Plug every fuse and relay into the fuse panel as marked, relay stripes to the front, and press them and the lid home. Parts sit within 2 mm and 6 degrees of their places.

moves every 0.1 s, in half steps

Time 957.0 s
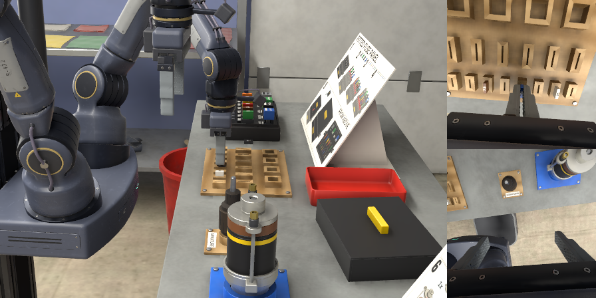C521 R481578507500600500493500400110e404532514 L502640595500600500498500400004e466537648

L501450513
L501438533
L503440560
L505456587
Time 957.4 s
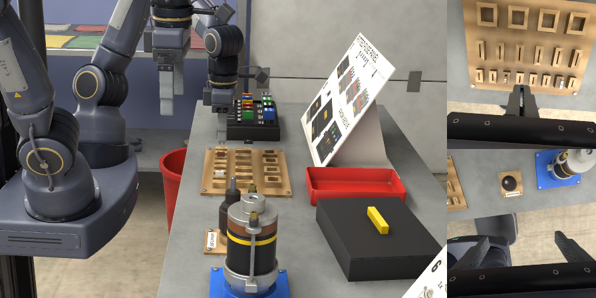C521 R481578507500600500493500400110e404532514 L503628603500600499498499400004e459534655

L506476602
L508488612
L508496612
L508500612
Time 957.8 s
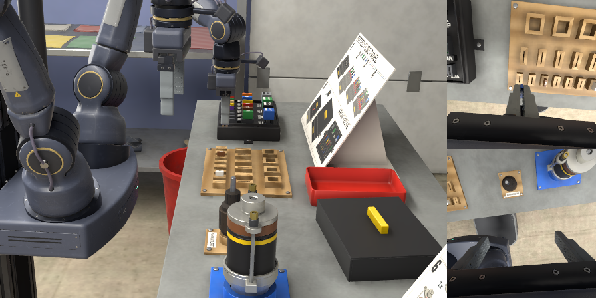C521 R481578507500600500493500400110e404532514 L504626627500600499498499400004e448532666

L507500609
L507498609
L509498610
L509500605
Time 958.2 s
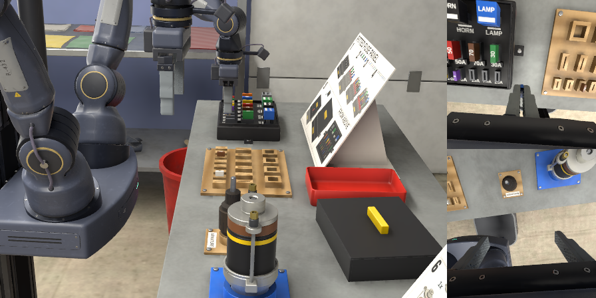C521 R481578507500600500493500400110e404532514 L506626650500600499498499400004e441532671

L506500600
L506502591
L505506576
L504510558
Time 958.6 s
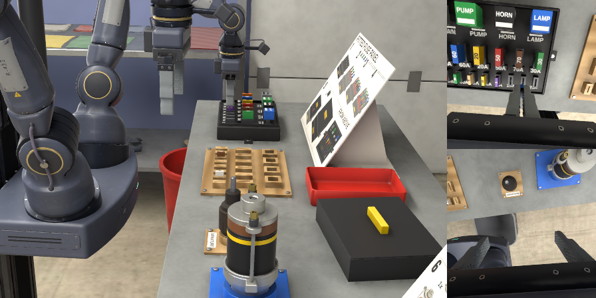C521 R481578507500600500493500400110e404532514 L508627668500600499498499400004e439532673

L503514540
L501516520
L498514506
hold
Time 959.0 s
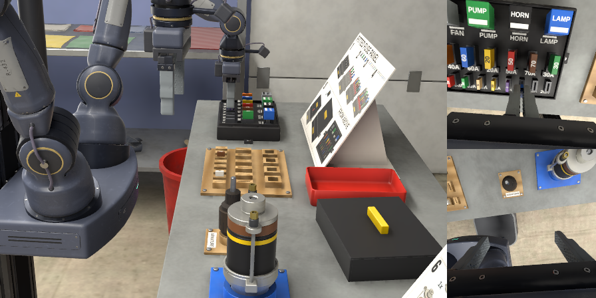C521 R481578507500600500493500400110e404532514 L508631672500600500498500400004e440533674

hold
hold
L500502500
L500506500
L500508500
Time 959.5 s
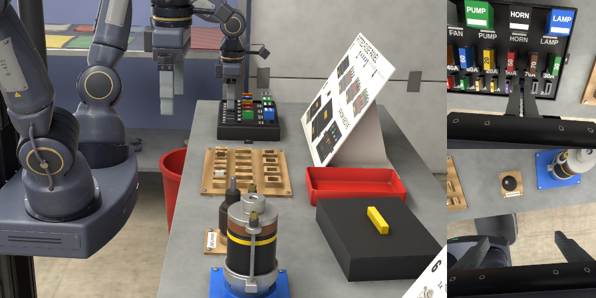C521 R481578507500600500493500400110e404532514 L508632671500600500498500400004e441533674

L498510499
L497512501
L496516500
L496516500
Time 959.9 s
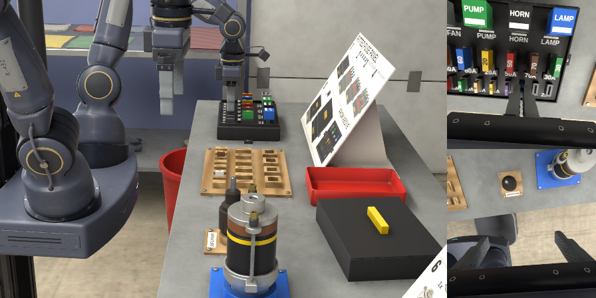C521 R481578507500600500493500400110e404532514 L508633671500600500498500400004e442533674

L498516499
L498514499
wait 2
L497502501
L497498501
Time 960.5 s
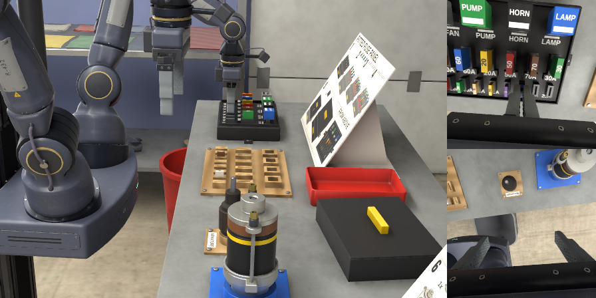C521 R481578507500600500493500400110e404532514 L508634671500600500498500400004e443533674

hold
L498496499
hold
hold
L498498499500500500512
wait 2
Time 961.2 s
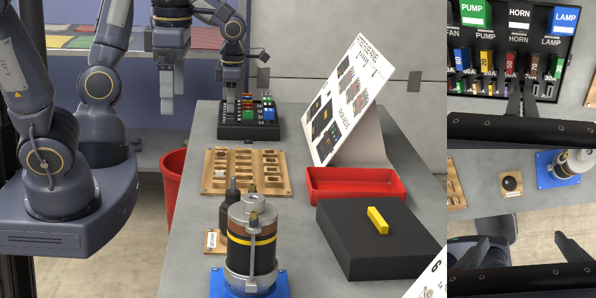C521 R481578507500600500493500400110e404532514 L508634671500600500498500400004e443533674

hold
hold
L497498501
L496488498
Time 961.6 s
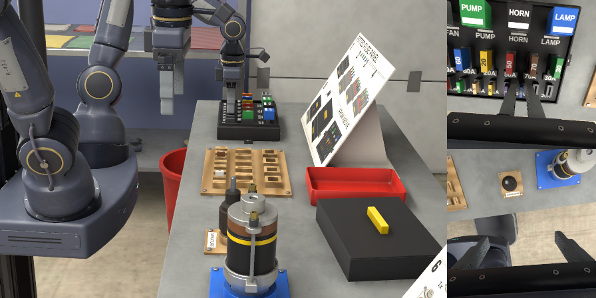C521 R481578507500600500493500400110e404532514 L508634671500600500498500400016e442533674

L497472497
L497466477
L492474445
L489486417
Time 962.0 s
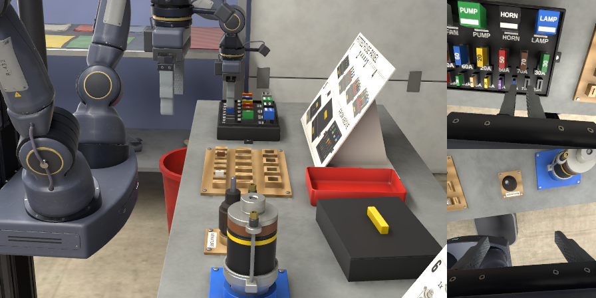C521 R481578507500600500493500400110e404532514 L508628666500600500498500400016e439532673

L487492401
L487496395
L487498391
L488500393
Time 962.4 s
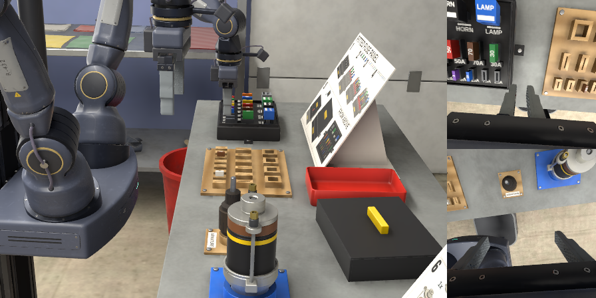C521 R481578507500600500493500400110e404532514 L506627644500600500498500400016e442532670

L487502395
L486504393
L487510395
L488522409
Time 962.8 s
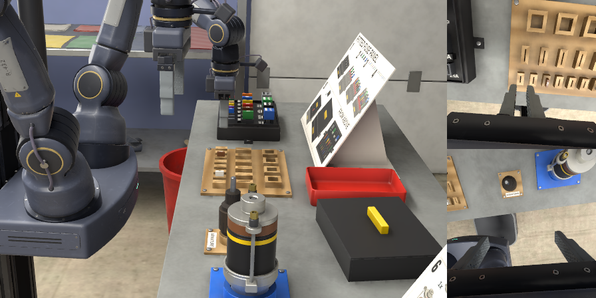C521 R481578507500600500493500400110e404532514 L503628624500600500498500400016e450532664

L489534426
L492544451
L497546477
L498540495
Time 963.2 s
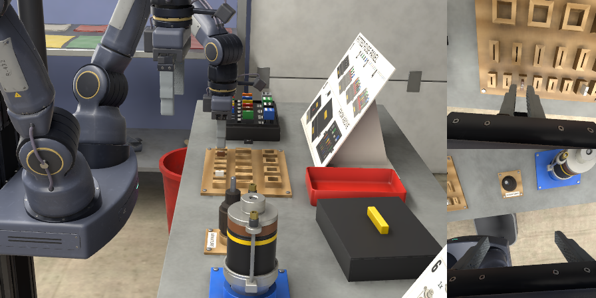C521 R481578507500600500493500400110e404532514 L502637610499600500498500400016e459534658

L497530501
L497518501
hold
hold
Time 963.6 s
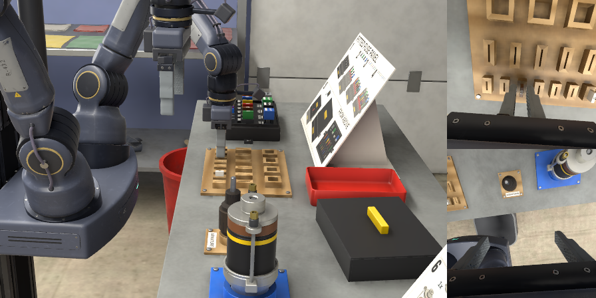C521 R481578507500600500493500400110e404532514 L502642610500600500498500400016e461535656

hold
L499498502500500500484
hold
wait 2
L498500499
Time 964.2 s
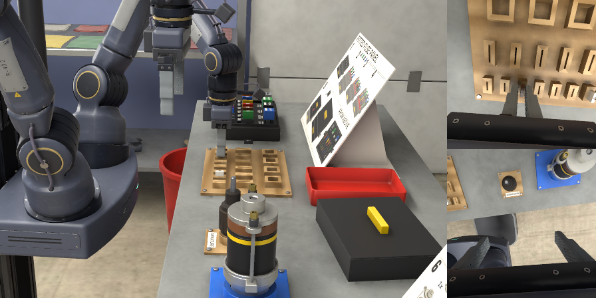C521 R481578507500600500493500400110e404532514 L502642610499600500498500400005e461535657

hold
hold
hold
L497488501
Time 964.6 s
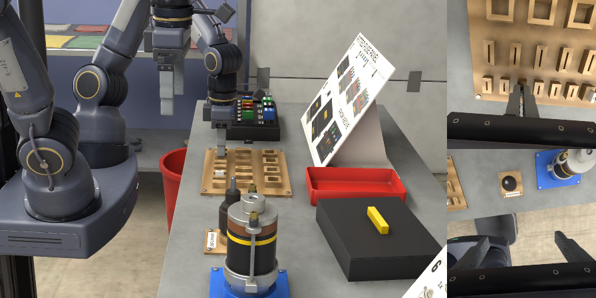C521 R481578507500600500493500400110e404532514 L502641610499600500498500400004e461535656

L497470501
L501450513
L503436536
L506442565
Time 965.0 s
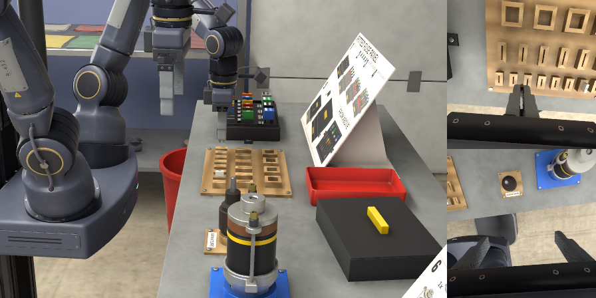C521 R481578507500600500493500400110e404532514 L503631615500600500498500400004e455533660

L508458590
L511478604
L511490610
L510498612
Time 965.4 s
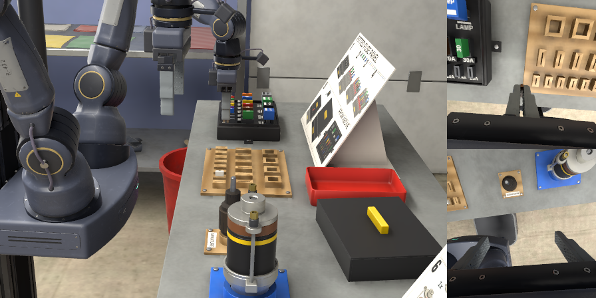C521 R481578507500600500493500400110e404532514 L505626637499600499498499400004e445532668

L511500610
L509500605
L509500593
L507504578
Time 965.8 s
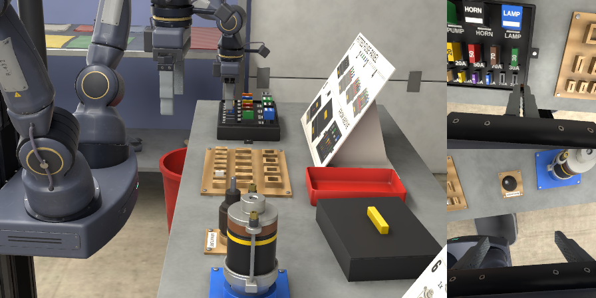C521 R481578507500600500493500400110e404532514 L507627658499600499498499400004e440532672

L506510563
L504514543501500498500
L501518520
L498516506
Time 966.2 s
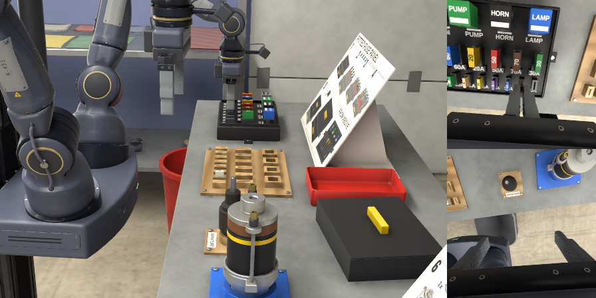C521 R481578507500600500493500400110e404532514 L508630665500600500498500400004e440532673

hold
L498500499
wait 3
L500502500
L500504500
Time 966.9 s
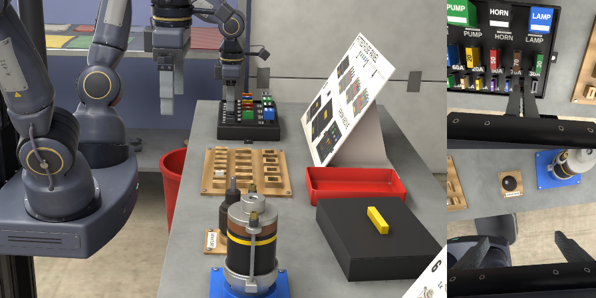C521 R481578507500600500493500400110e404532514 L508631665500600500498500400004e441533673

L500508500
L497510501
L498514499
L498516499
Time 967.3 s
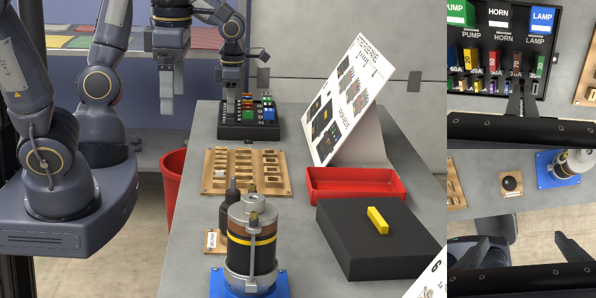C521 R481578507500600500493500400110e404532514 L508632665500600500498500400004e442533673

L498518499
L498518499
hold
hold
L498504499
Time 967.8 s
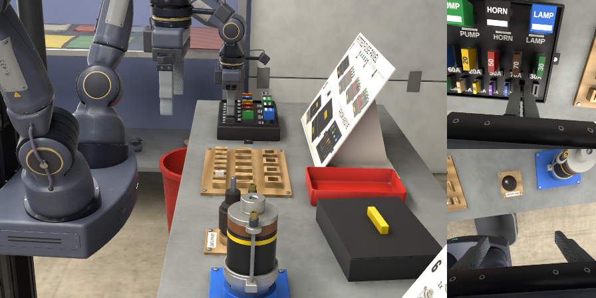C521 R481578507500600500493500400110e404532514 L508634665500600500498500400004e443533673

L498498499
hold
L498498499
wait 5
L496496498
hold
hold
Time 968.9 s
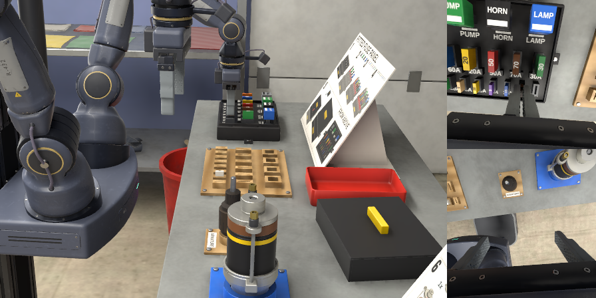C521 R481578507500600500493500400110e404532514 L508634665500600500498500400004e442533673

L496498498500500500512
hold
hold
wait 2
L498498499
